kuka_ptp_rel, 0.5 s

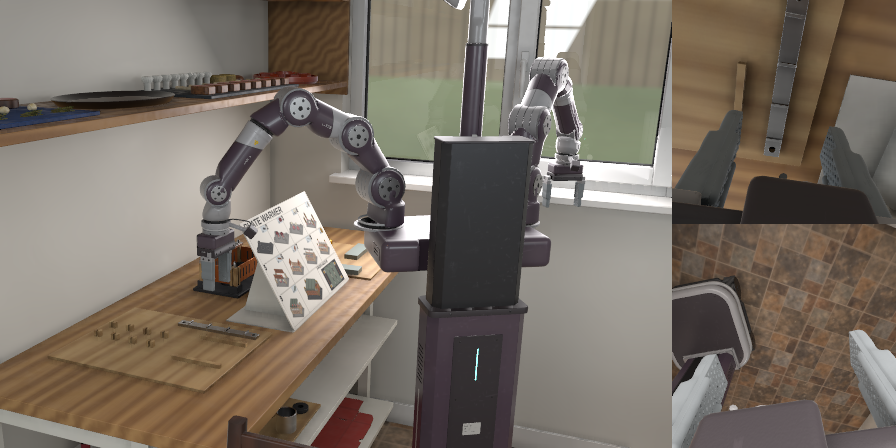R joints 47 14 14 108 0 44 -47, 302 -451 236, 0 0 -100, 0 -100 0, 94. L joints 102 33 19 90 0 37 -44, -28 609 140, 0 1 -100, 85 -53 -1, 61. Torso joints 730. Base. Camera -1657 614 717, 95 -17 -26, -17 -98 2

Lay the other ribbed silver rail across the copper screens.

R: PTP_REL {A1 0.05, A2 0.08, A3 0.01, A4 -0.06, A5 0.02, A6 -0.01, A7 -0.06}
L: PTP_REL {A1 0.06, A2 6.31, A3 2.32, A4 -2.89, A5 -0.62, A6 -5.36, A7 1.71}
L: GRIP(56.4)
